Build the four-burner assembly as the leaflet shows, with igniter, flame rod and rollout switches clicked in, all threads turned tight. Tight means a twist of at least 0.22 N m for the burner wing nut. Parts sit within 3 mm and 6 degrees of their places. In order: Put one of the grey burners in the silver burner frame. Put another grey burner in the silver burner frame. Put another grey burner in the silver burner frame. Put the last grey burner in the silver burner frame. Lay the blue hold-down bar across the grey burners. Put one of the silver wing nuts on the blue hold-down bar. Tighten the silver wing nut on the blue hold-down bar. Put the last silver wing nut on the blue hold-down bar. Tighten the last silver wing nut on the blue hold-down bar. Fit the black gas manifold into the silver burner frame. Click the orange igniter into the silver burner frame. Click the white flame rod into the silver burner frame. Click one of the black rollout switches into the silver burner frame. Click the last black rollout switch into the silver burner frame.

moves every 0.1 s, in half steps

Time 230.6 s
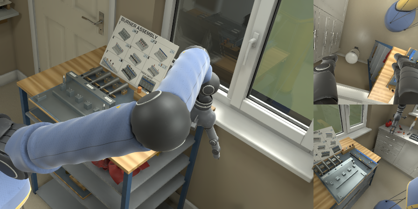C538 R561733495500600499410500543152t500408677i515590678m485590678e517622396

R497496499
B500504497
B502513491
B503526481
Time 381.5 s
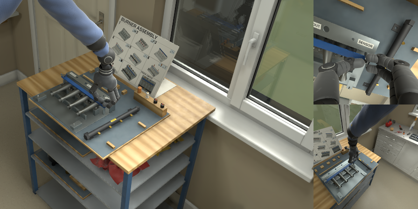C538 R472786604499600500586501449002t500485659i515509659m485511660e414618545

R498496496499606498500m500483490e536530460
R498498496499606498500t500520486i500485491
R498498496499606498500
R498498496499606498500
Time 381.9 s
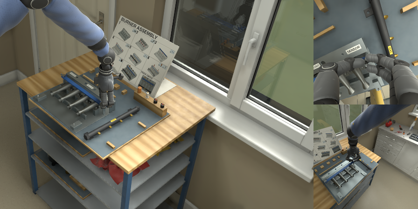C538 R473786604500600501525501403002t500486659i515509660m485511660e420624534

R498498496498606501500
R496498497498606501500
R496498497498606501500
R496498497498608501500
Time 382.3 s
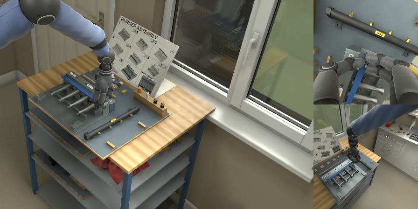C538 R473786604500600501449501414002t500486659i515509660m485511660e427631524

R496498497498606501500
R496498497498606501500
R496498497498606501500e528544484
R497498499499606503500
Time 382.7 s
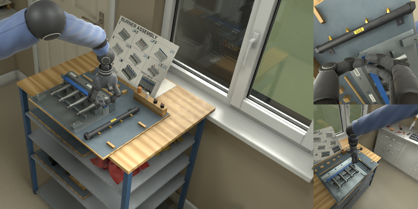C538 R473786604501600500403501475002t500486659i515509660m485511660e432639517

R497498499499604503500
R497498499499602503500
R497498499501600502500
R497498499501602502500
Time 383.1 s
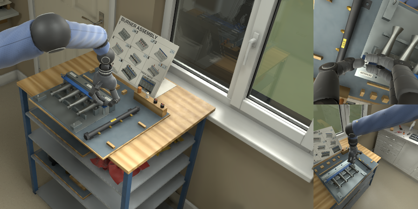C538 R473786604501600500413501549002t500486659i515509660m485511660e437647511

R499498498501602502500
R499498498501602502500
R499498498501602502500
R499498498501602502500
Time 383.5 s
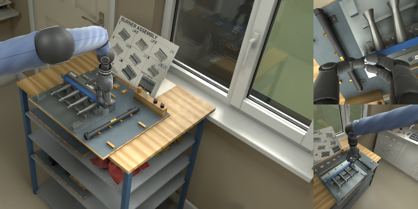C538 R472786604500600499470501595002t500486659i515509660m485511660e440655508

R499498498501600502500
R499498498502602499500
R499498498502602499500
R499498498502600499500
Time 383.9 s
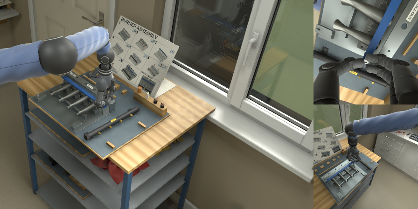C538 R472786604500600499543501590002t500486659i515509660m485511660e443662505

R499498498503600501500
R500498496503600501500
R500498496500598500500
R500498496499572498500
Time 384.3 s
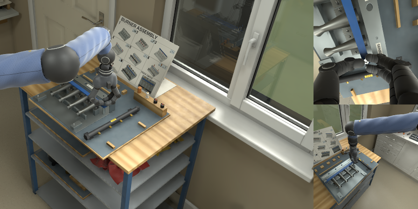C538 R472786604499600500592501539002t500486659i515509660m485511660e445667503

R498498496501534497500
hold
hold
R500494496t500515490i500490494m500487493
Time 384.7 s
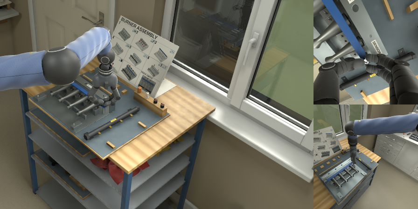C538 R472786604500600500597501524002t500486659i515509660m485511660e445668502

R500486496500496500500t500505497i500497498m500496498
R500474496502484499500t500499500i500501500m500501500
R497464495501466497500e488464508
R497470495501438497500t500498499i500502500m500502500e486456512
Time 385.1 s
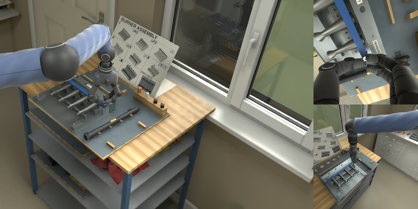C538 R473781604500600500591500541003t500485659i515509660m485512660e444665502

R496488497500414500500t500492500i500511500m500508500
R500500500500402500500t500494500
R500500500502400499500
R499496498502400499500
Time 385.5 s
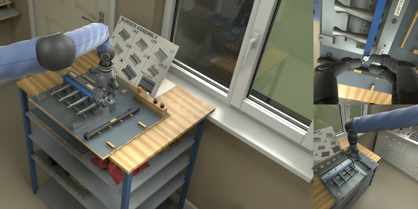C538 R473782604500600500541500591018t500479659i515519660m485519660e441657505

R498494496500396500500
R496494497500398500500
R497496499500398500500
R499498498502398499500
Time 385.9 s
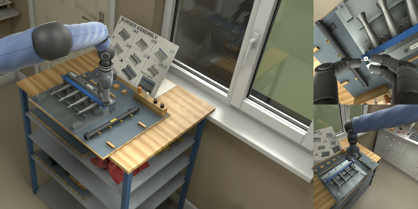C538 R473781604500600499468501595019t500478659i515520660m485519660e438650508

R499498498502398499500
R498496496500398500500
R497496499500398500500e482466531
R499496498502398499500
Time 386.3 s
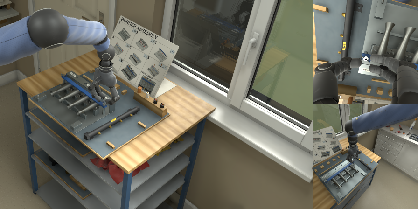C538 R473782604500600500411500547019t500478659i515520660m485519660e434643513

R499494498502398499500
R498496496500398500500
R496496497500398500500
R497496499502396499500
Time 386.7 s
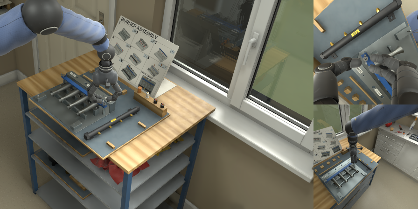C538 R473781604500600499404500473019t500478659i515520660m485519660e429634519

R499496498502394499500
R498496496500394500500
R498496496500394500500
R497496499502394499500
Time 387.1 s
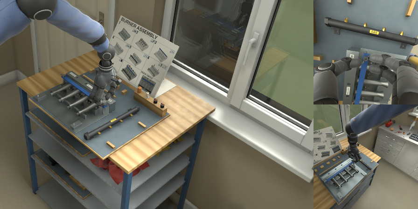C538 R473782604500600499451499413019t500478659i515520660m485519660e423627526

R497496499503392501500e473474549
R498496496500392500500
R499496498500394500500
R497496499502394499500
